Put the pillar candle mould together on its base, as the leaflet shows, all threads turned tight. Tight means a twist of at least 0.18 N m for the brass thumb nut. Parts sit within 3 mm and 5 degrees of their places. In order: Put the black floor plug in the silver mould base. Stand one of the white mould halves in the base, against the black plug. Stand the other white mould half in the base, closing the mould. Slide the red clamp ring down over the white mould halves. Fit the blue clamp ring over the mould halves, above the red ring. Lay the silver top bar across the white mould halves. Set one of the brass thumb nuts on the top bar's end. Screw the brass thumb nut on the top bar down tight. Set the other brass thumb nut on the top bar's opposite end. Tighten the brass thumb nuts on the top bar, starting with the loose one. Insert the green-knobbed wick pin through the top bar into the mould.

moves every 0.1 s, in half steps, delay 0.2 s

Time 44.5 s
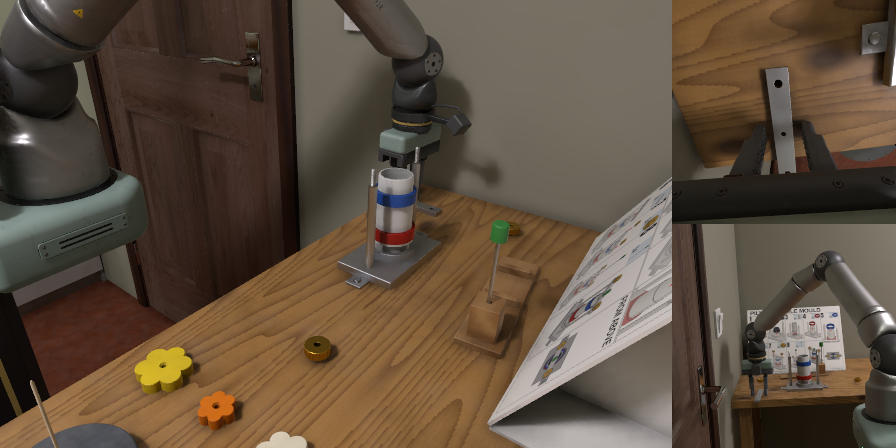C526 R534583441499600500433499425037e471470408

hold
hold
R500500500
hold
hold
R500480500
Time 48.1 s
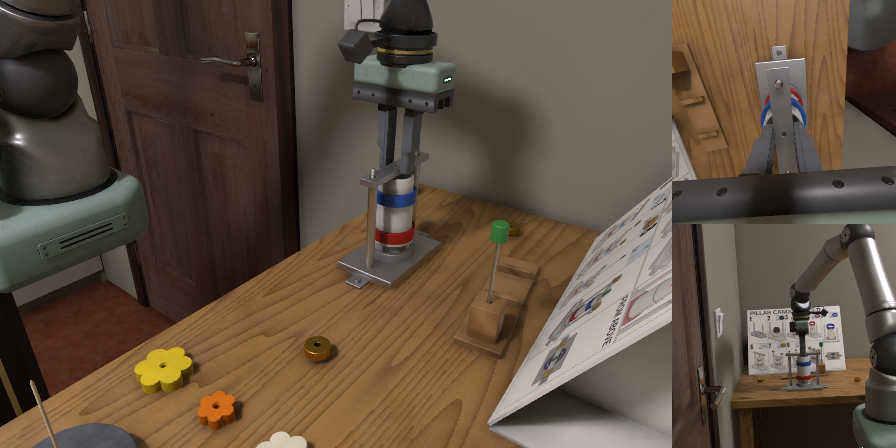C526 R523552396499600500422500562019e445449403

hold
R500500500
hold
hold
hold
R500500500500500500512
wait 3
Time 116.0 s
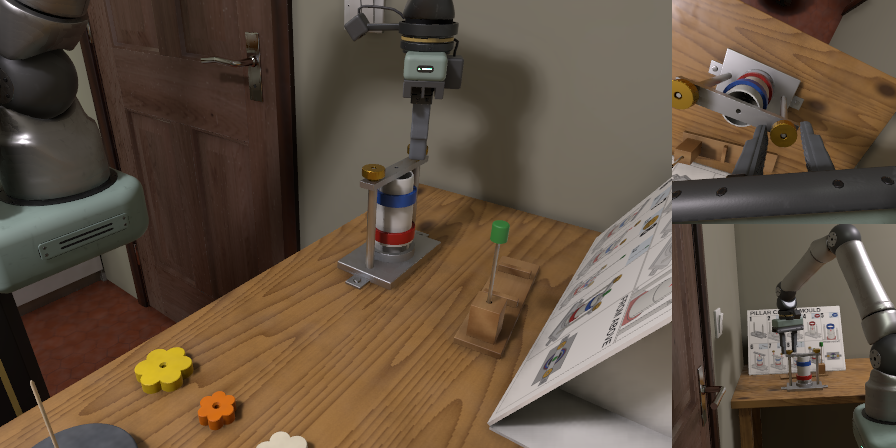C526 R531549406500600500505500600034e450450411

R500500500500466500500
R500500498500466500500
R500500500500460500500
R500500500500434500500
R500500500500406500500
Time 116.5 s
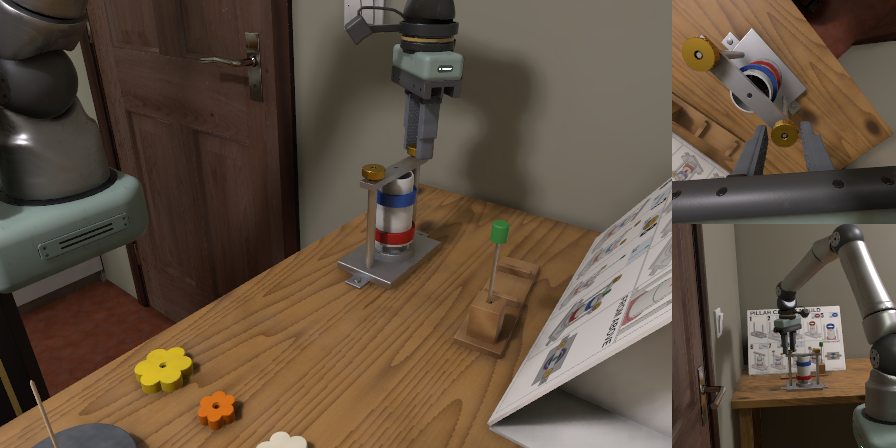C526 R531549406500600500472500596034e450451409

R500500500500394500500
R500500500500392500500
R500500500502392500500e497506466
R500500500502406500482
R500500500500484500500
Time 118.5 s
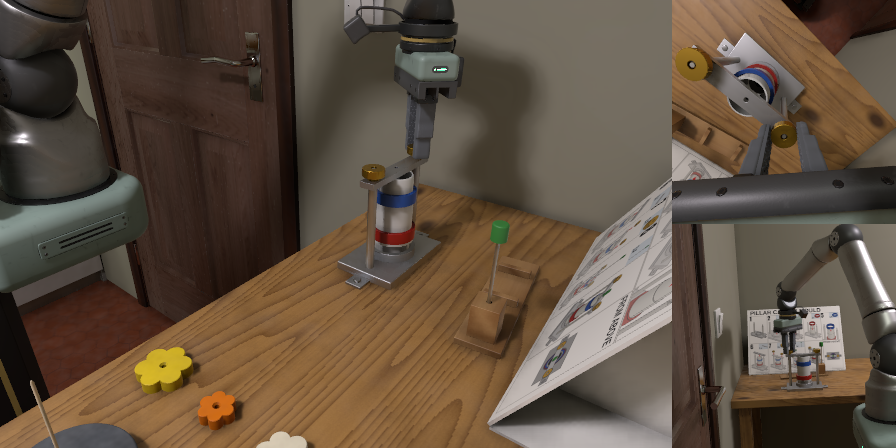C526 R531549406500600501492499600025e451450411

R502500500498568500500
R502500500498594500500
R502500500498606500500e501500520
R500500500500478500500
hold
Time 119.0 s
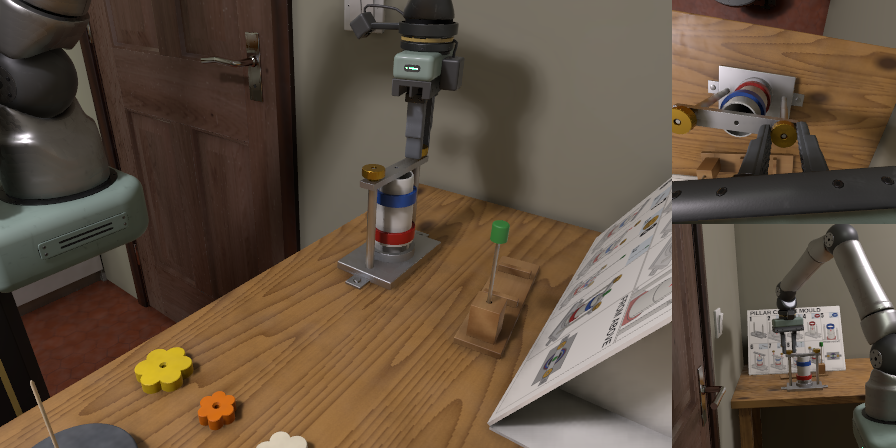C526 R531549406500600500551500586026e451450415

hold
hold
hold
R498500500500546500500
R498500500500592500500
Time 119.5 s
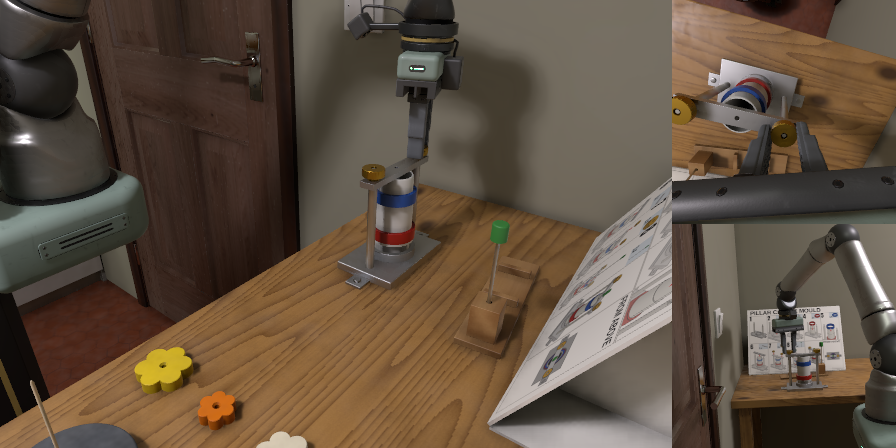C526 R531549406500600500532500595025e451450413

R500500500500608500500
R500500500500610500500
R500500500500612500500
R500500500500604500500
R500500498500564502500
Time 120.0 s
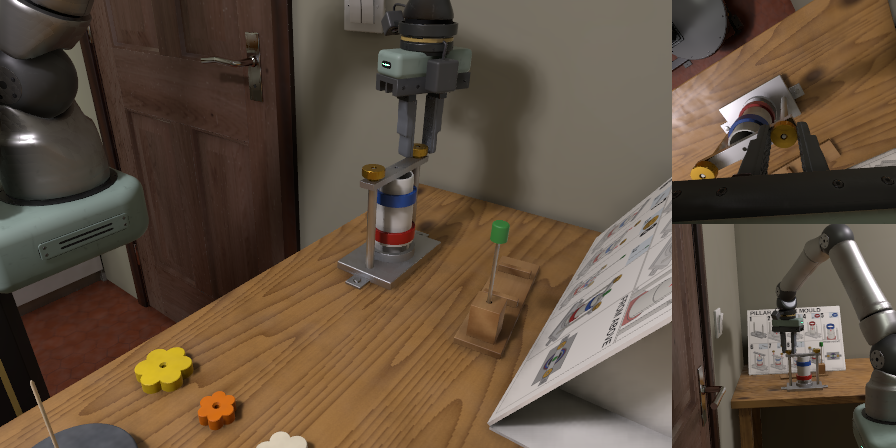C526 R531549406500600500593500537027e451450419

R500500498500522502508
hold
hold
hold
hold
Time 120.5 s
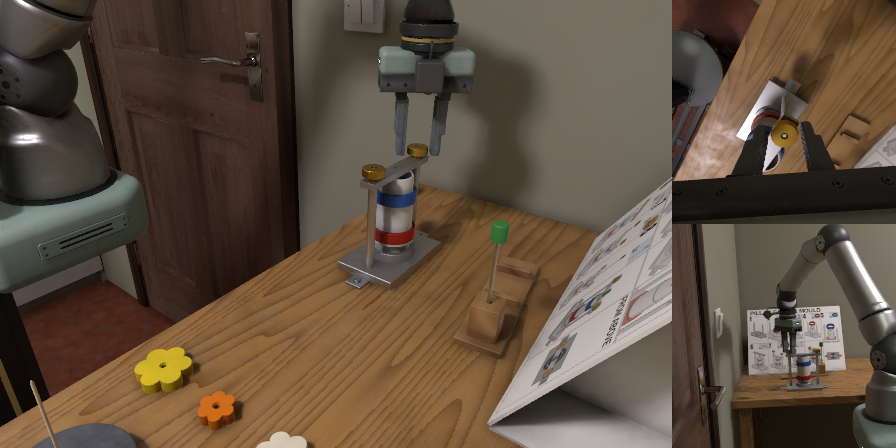C526 R531549406499600501600501499034e452450422

hold
R500484500
R497468496
R483462478
R465464455500500500504
R450480437
R443500430
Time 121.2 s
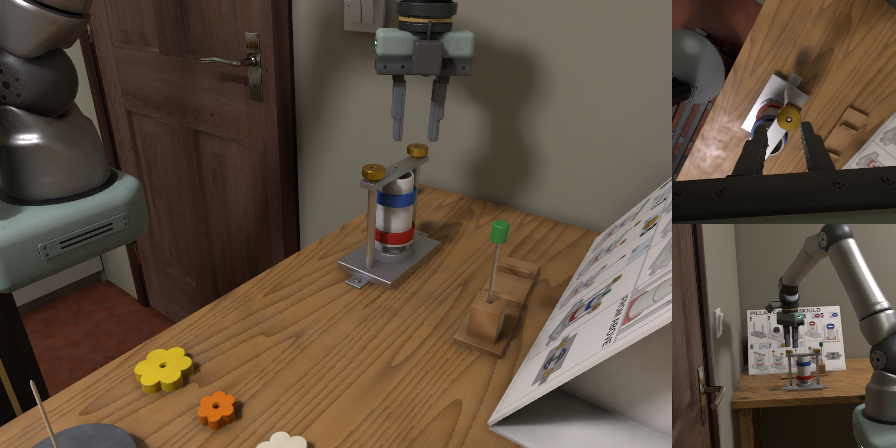C526 R529543403499600501600501499034e449448422

R447518433
R457528444
R475534469
R493532491
R500520500
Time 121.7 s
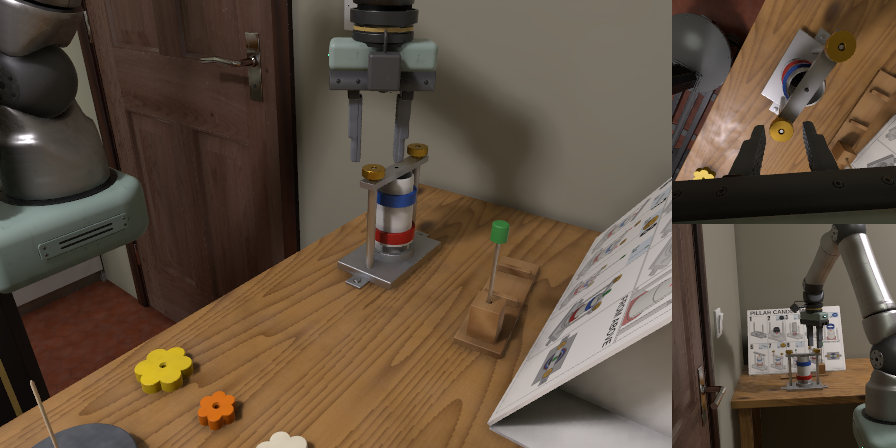C526 R515545386499600501600501499038e442444417

hold
hold
R500500500500500498477
hold
R500500500
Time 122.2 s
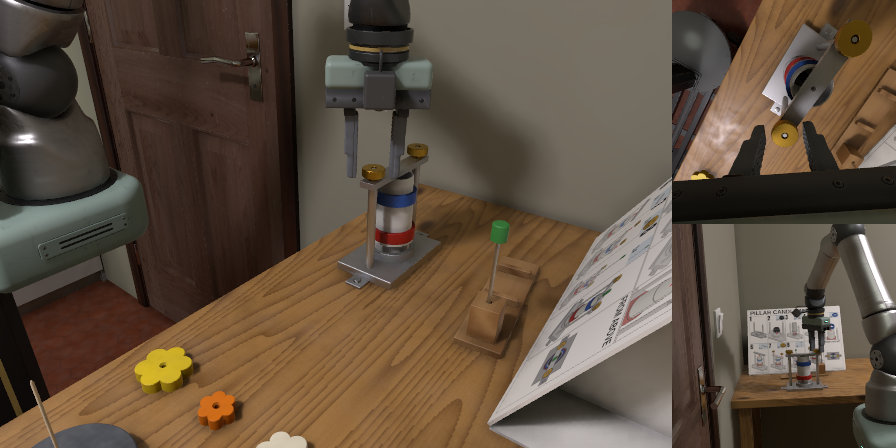C526 R515549386499600501600501499038e443445416

hold
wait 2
R498500500500546502500
R498500500500592502500e506500511
R498500500498608502500
R498500498498612502500
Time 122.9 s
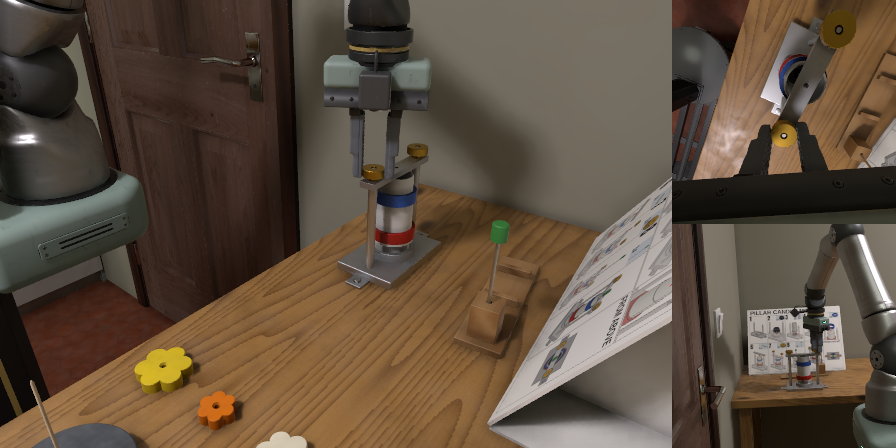C526 R515549386500600501597500475025e443445417

R500500500500614500500
R500500500500602500500
R500500500500564500500
R500500500500524500510
R500500500500504500508
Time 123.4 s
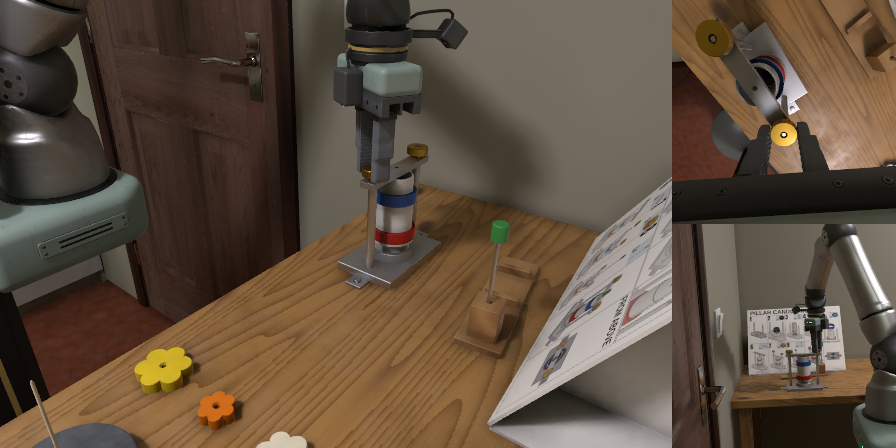C526 R515549386500600501532501405026e446446423

hold
hold
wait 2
R500484500
R503470495
R521466477500506500500
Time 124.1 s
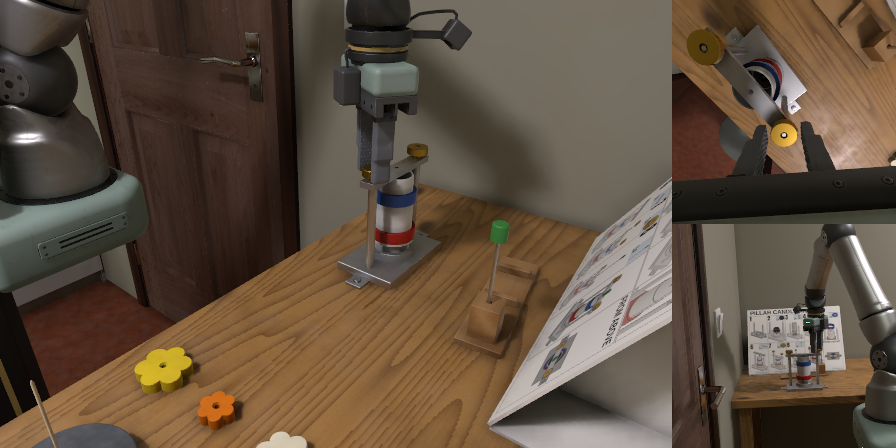C526 R515549386500600501530501405034e445446423

R542470455500512502500
R556484441500514502500
R561496434500516500500e557542465
R564502429498516500500e558548459
R564502431498516500500e559556461
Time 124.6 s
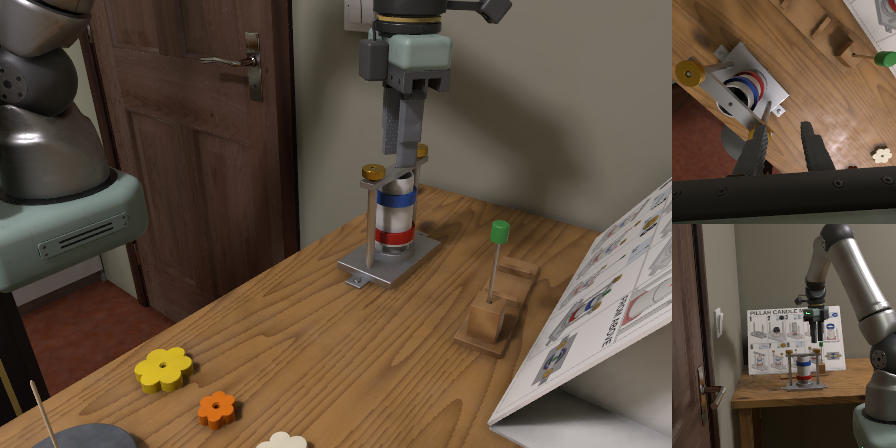C526 R523542377499600501523501403034e451450420

R563502436500516498500
R557502437500514498500
R543500451500512498500
R528502469500508500500
R512500486
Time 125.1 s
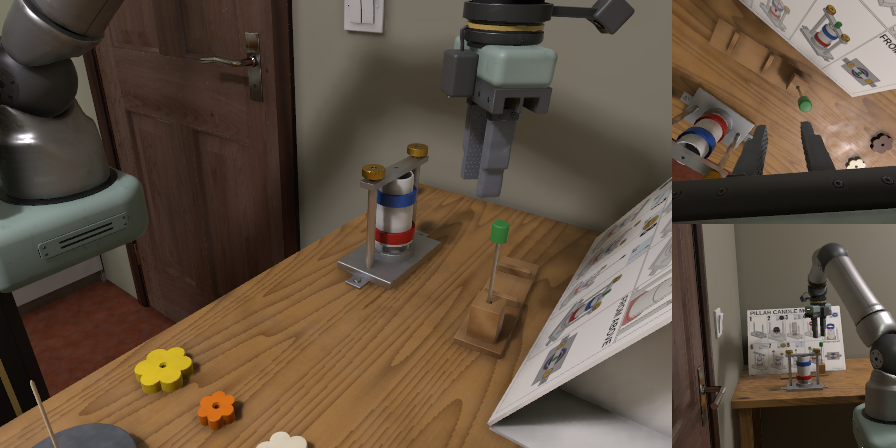C526 R541542357499600500507500400034e469468406

R505500495
hold
hold
R498512500500500498500
R496524499501500496500
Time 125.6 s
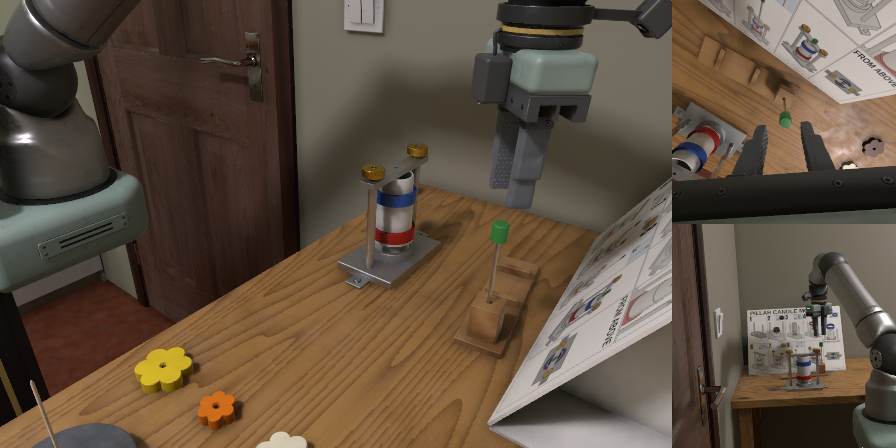C526 R544542354499600500505500400034e471471405

R496534499
R498538498
R500534500500500498500
R500526500
R500514500
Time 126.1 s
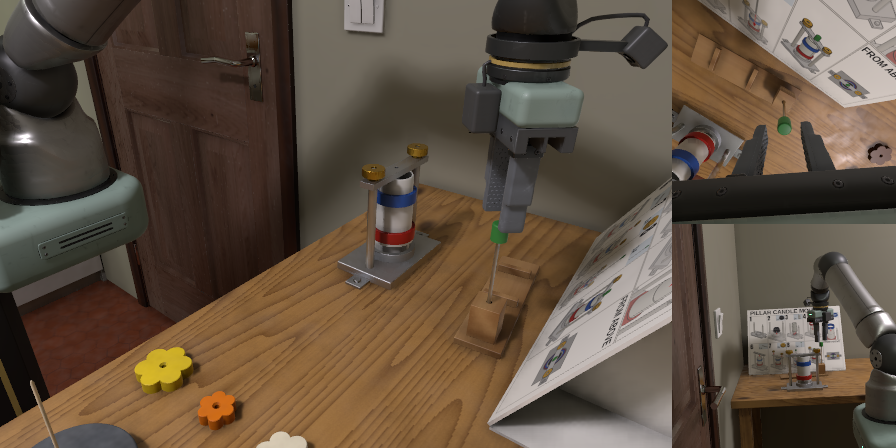C526 R543550354501600501505501400034e471471405

hold
hold
R500498500500500500473
R500500500
hold
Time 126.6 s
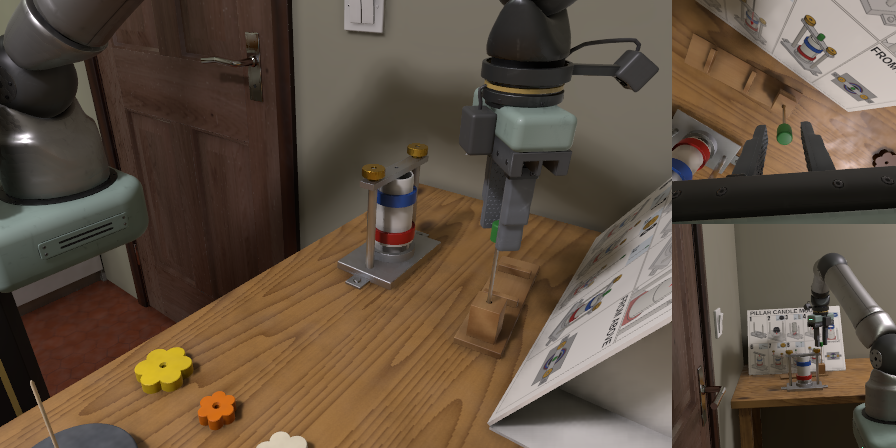C526 R543552354502600501505501400034e471471405

hold
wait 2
R502482502498500502500
R503462504497500505500
R501434506
R496414511
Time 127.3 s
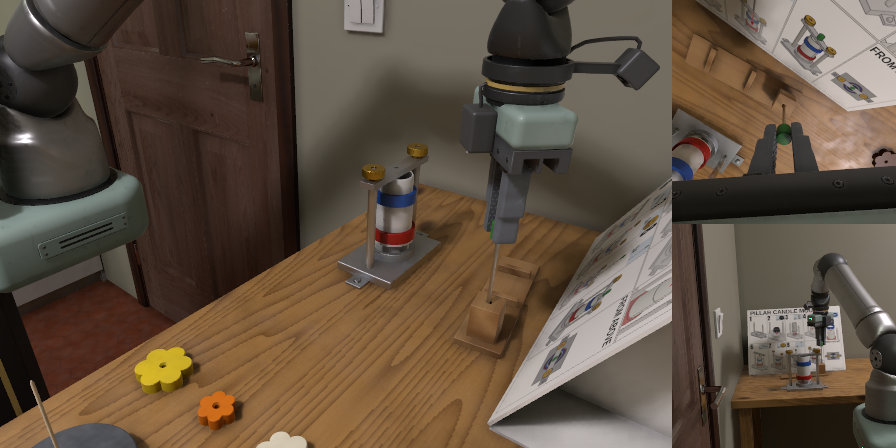C526 R544551354501600501505500400014e471471405

R481420537
R468438566
R460448581
R458452583
R458456585
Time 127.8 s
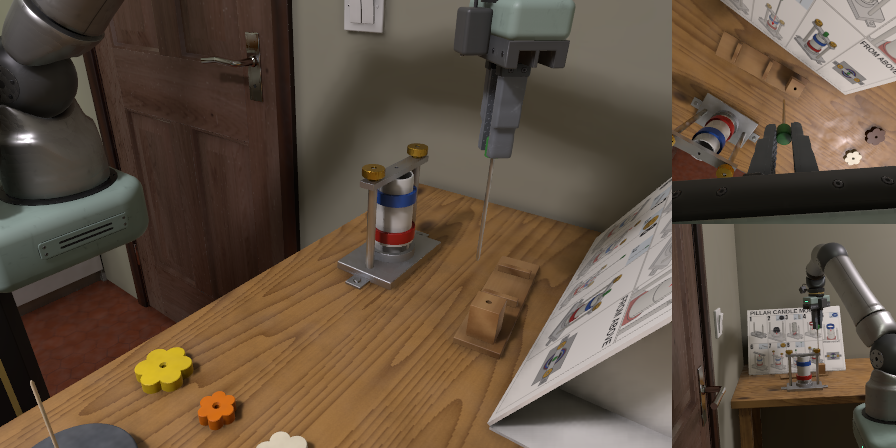C526 R539530365500600499505499400014e461458415

R458458585
R458462583
R460466579
R467476564
R478484542
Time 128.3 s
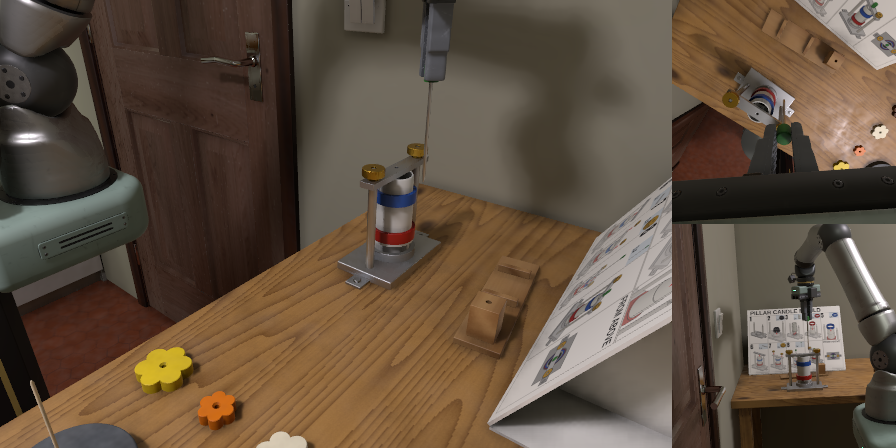C526 R528520386500600499505499400014e447447425

R491494520
Re495498493
hold
hold
R502510500
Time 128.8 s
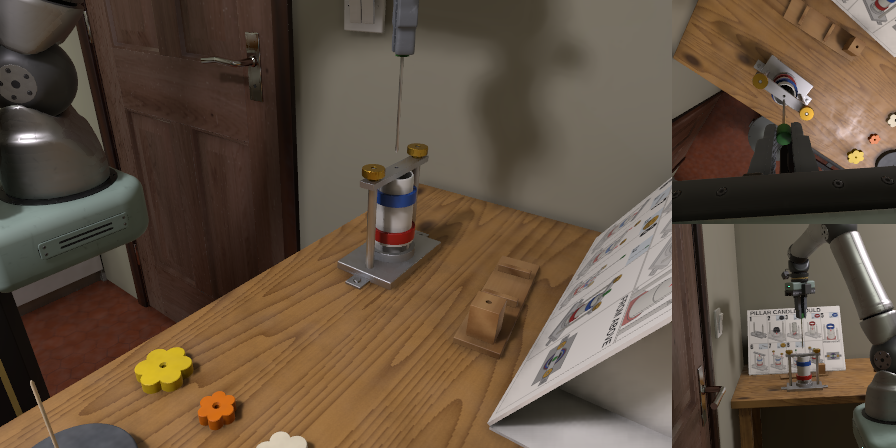C526 R523516396500600499505499400014e439443427

R502522500
R502526500
R500522500
R500524500
R500530500
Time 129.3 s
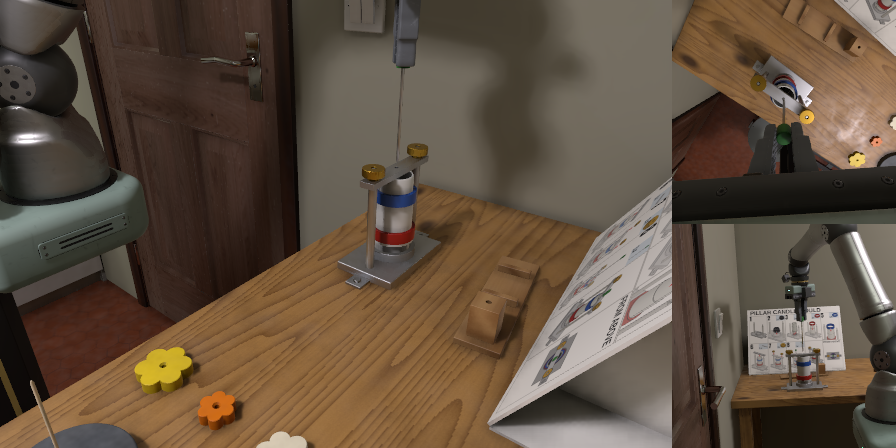C526 R523520396500600500505500400014e440443428

R500546500
R500562500
R500568500
R500566500
R500560498
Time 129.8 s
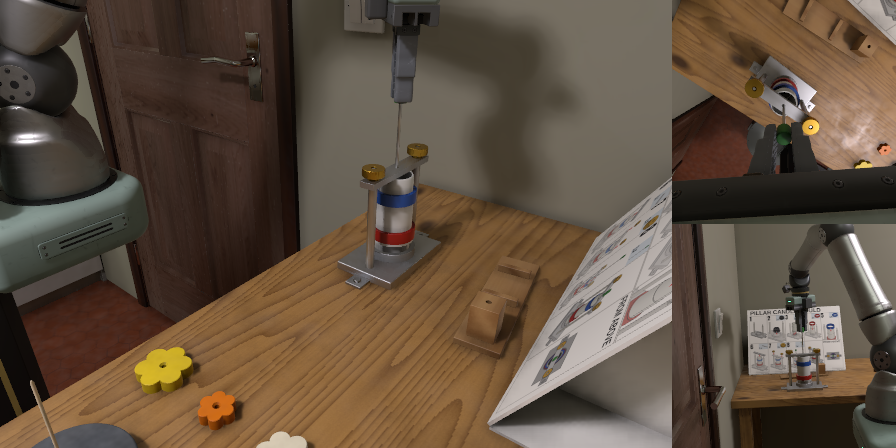C526 R523533396500600500505500400014e445445428

R500550498
R500538500
R500526500
R500522500
R500518500
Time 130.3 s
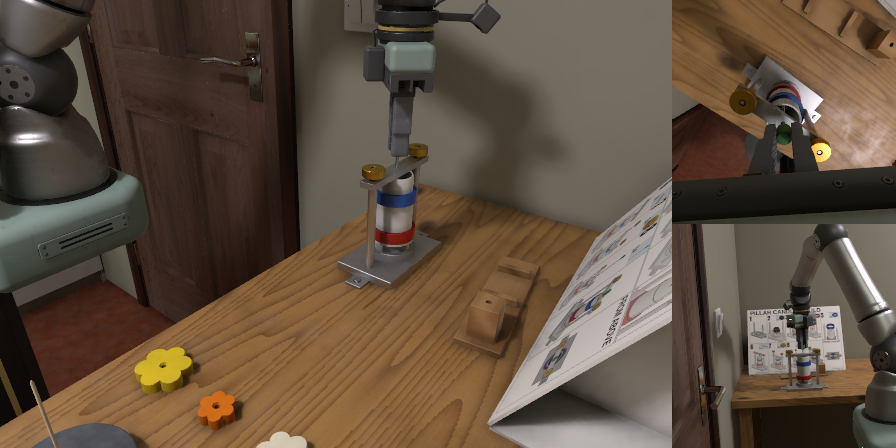C526 R523546396500600500505500400014e449448429

R500510500
hold
hold
R500502500500500500516
hold
hold
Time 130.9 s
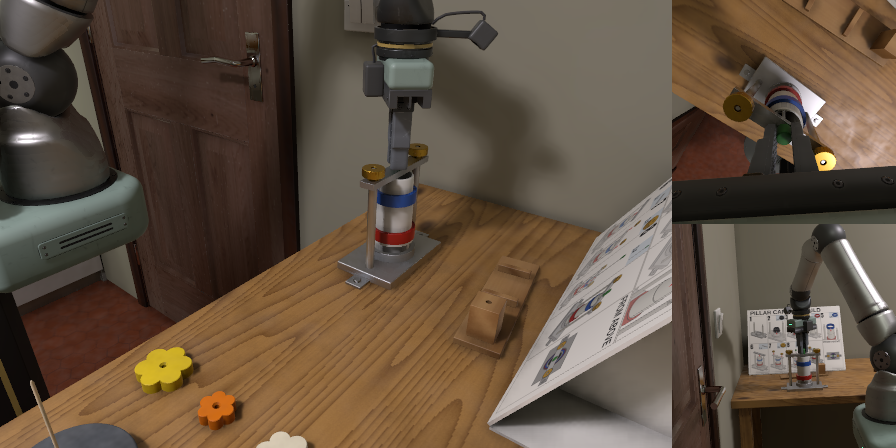C526 R523550396500600500505500400014e450449429

hold
R500492500
R500478500
R500454500500500500510
R500430500
